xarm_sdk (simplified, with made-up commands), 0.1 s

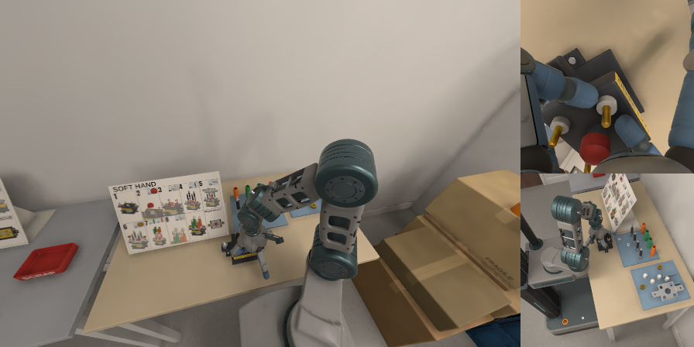R 339 123 61, 3 1 -100, -31 95 0, 30, tips 0 -25 127, 109 0 150, 0 24 127, -116 0 145. Base. Camera 23 149 747, 74 -13 -67, -17 -99 0
arm.set_servo_cartesian([338.8, 122.7, 60.9, 179.9, 2.1, -162.0])
arm.set_gripper_position(158)
arm.move_thumb(0.0, -24.6, 126.9)
arm.move_index(108.8, 0.0, 149.9)
arm.move_middle(0.0, 24.3, 126.9)
arm.move_ring(-115.6, 0.0, 145.4)
base.move(0.0, 0.0, 0.0)

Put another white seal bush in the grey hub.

arm.set_servo_cartesian([338.9, 122.7, 61.0, 179.9, 2.1, -162.0])
arm.set_gripper_position(167)
arm.move_thumb(0.0, -25.5, 126.9)
arm.move_index(121.0, 0.0, 140.1)
arm.move_middle(0.0, 25.8, 126.8)
arm.move_ring(-122.6, 0.0, 139.0)
